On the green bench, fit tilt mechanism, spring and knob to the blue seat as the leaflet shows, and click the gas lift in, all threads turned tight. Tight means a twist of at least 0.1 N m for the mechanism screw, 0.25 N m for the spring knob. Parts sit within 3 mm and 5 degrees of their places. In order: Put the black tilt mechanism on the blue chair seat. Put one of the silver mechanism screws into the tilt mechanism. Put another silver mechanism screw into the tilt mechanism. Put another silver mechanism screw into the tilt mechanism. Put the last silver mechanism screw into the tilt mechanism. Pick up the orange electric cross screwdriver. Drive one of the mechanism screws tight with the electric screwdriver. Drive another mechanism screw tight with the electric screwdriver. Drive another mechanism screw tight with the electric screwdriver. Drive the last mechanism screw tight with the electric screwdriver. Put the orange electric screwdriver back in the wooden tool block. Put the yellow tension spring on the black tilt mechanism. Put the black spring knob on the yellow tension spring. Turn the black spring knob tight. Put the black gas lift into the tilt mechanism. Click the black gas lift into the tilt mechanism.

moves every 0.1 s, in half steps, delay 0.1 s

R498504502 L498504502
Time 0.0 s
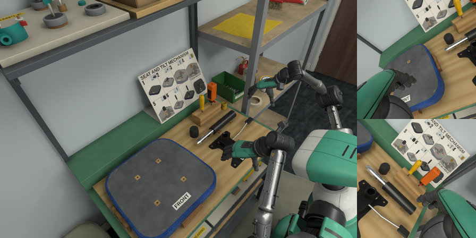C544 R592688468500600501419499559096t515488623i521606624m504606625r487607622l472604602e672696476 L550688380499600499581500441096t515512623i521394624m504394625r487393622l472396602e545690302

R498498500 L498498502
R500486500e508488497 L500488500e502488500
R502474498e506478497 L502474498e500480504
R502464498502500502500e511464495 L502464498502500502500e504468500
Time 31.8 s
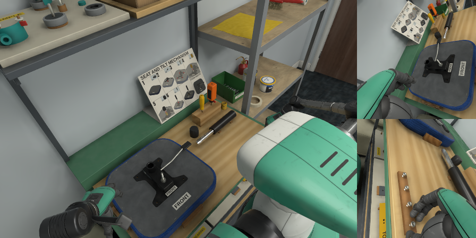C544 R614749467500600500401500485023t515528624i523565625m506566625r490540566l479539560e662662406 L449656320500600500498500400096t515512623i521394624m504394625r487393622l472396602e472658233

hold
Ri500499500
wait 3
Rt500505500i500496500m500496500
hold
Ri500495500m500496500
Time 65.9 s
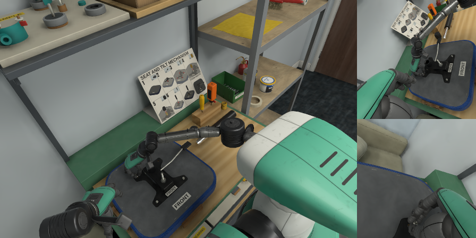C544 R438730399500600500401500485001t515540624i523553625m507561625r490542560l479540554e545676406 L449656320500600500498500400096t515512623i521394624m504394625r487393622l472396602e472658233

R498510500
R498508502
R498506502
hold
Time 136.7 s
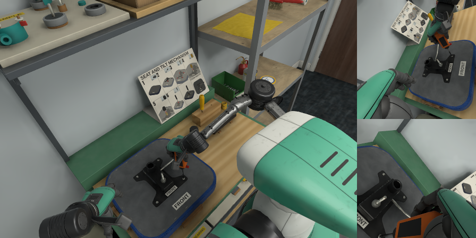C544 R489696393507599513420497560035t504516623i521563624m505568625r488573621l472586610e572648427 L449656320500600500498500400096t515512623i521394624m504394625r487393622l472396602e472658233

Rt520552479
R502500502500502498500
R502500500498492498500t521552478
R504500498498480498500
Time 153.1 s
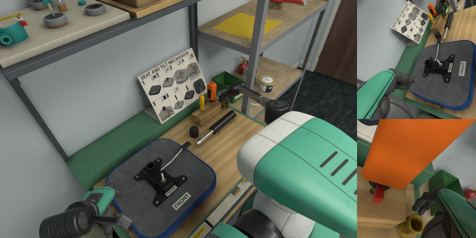C544 R558745533500600500468500595054t515512624i523581626m506581625r490540566l479540560e597679433 L449656320500600500498500400096t515512623i521394624m504394625r487393622l472396602e472658233

hold
Rt500505500i500495500m500495500
Rt500504500i500494500m500495500
Rt500504500i500494500m500495500
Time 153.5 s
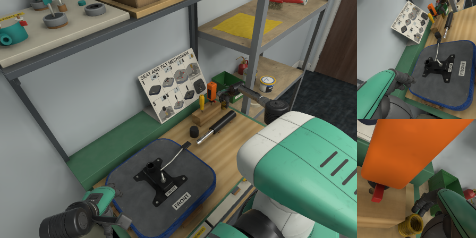C544 R558745533500600500468500595044t515517624i523576626m506576625r490540566l479540560e597679433 L449656320500600500498500400096t515512623i521394624m504394625r487393622l472396602e472658233

Rt500504500i500494500m500495500
Rt500504500i500494500m500495500
Rt500504500i500494500m500495500
Rt500504500i500493499m500495500
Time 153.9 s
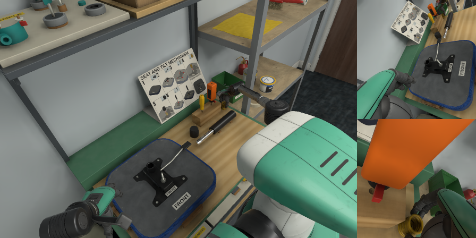C544 R558745533500600500468500595033t515522624i524569626m506570625r490540566l479540560e597679433 L449656320500600500498500400096t515512623i521394624m504394625r487393622l472396602e472658233

Rt500499500i500499499m500495500
Rm500495500
Rt500503500i500497500m500500499
Rt500510498i500494499m500499499r500500499l500500499
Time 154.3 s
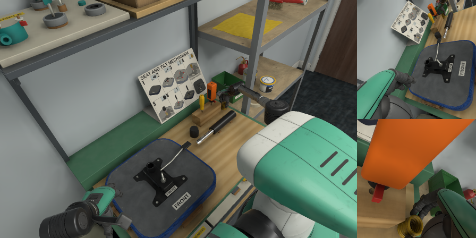C544 R558745533500600500468500595031t515520625i524567625m506565626r490540566l479540560e597679433 L449656320500600500498500400096t515512623i521394624m504394625r487393622l472396602e472658233

Rt501514498i499493499m500498499r500500497l500500497
Rt501511498i499495499m500497499
Rt501511498i499494499m500496499r500500497
Ri499493498r500500497l501500498
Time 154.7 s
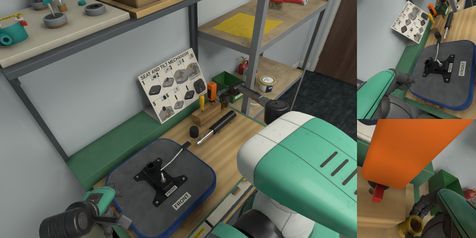C544 R558745533500600500468500595029t515523624i524567626m506566625r490540563l479540557e597679433 L449656319500600500498500400096t515512623i521394624m504394625r487393622l472396602e472658233

Rt501511498l501501498
Rt502512498r500500497l501501498
Rm500496498r500500497l500500498
Rt502513497l500500498
R500502502i499493498m500495498r500501497l500500498
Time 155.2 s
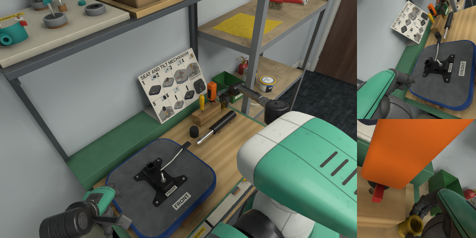C544 R558745533500600500468500595028t515523625i524566626m506566625r490540560l479540554e597679433 L449656320500600500498500400096t515512623i521394624m504394625r487393622l472396602e472658233

Rl500501498
Ri499492498
Rt501513497r499501499l500501499
Rt501514497r499501499l500501499
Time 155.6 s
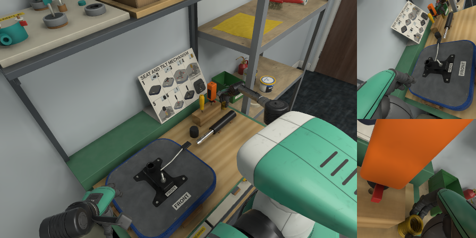C544 R558745533500600500468500595028t515523624i524566625m506566625r490541557l479541552e596679433 L449656320500600500498500400096t515512623i521394624m504394625r487393622l472396602e472658233

R500496502
R500478500500498500500t502514497i498491498r500502499
R502454498500494500500
R505426493500492500500t502515497e563456510
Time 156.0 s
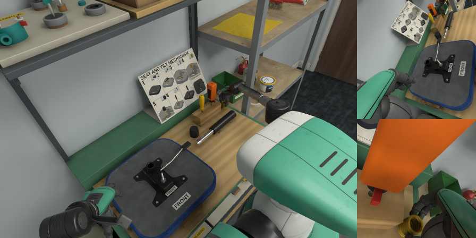C544 R558742533500600500467500594028t515523624i524566626m506566625r490542556l478542551e598679434 L449656320500600500498500400096t515512623i521394624m504394625r487393622l472396602e472658233

R506410481500490500500e576448507
R507414455498490500500
R506424430498488500500
R509440410500488500500
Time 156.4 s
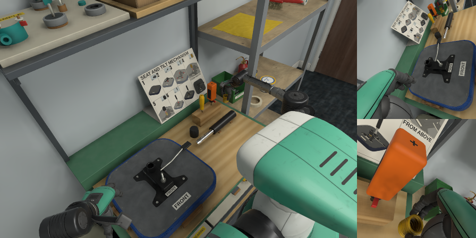C544 R559724527500600500460500592028t515523624i524566626m506566625r490543556l478542551e613670435 L449656320500600500498500400096t515512623i521394624m504394625r487393622l472396602e472658233

R506452400500490500500
R498458397498488500500
R488460398498486500500
R474466400498486502500
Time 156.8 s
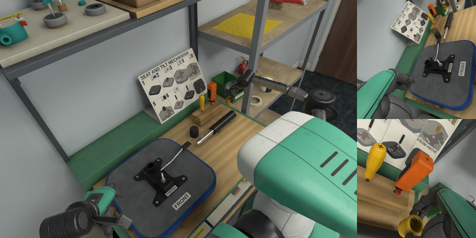C544 R560714506500600501452499588028t515523624i524566626m506566625r490543556l478542551e634665429 L449656319500600500498500400096t515512623i521394624m504394625r487393622l472396602e472658233

R457472404498486502500
R442480409496484500500
R432484413498482500500
R426488415498482500500
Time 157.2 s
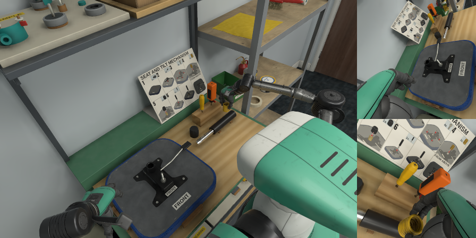C544 R551708486500600501443500582028t515523624i524566626m506566625r490543556l478542551e640664425 L449656319500600500498500400096t515512623i521394624m504394625r487393622l472396602e472658233

R427490417498482500500e474492515
R427488419498484500500
R427488419500484500500
R427490417500482500500
